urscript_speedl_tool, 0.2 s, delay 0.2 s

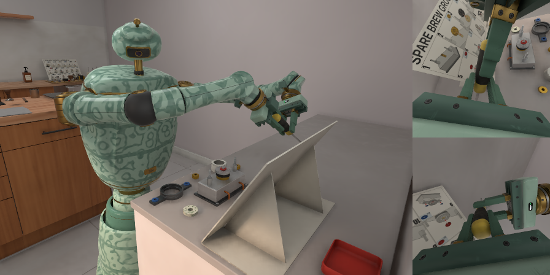R 254 221 811, 73 62 29, 27 -65 71, 29. L 282 246 819, -23 68 -70, -63 44 64, 28. Base. Camera 447, 1 32 95, 100 -2 0

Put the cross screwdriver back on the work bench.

speedl(in_tool([0.000, 0.000, 0.000, 0.00, 0.00, 0.00]), a=5) # right
rq_move(107) # right
speedl(in_tool([0.000, 0.000, 0.000, 0.00, 0.00, 0.00]), a=5) # left
rq_move(255) # left
set_base([0.000, 0.000, 0.00])
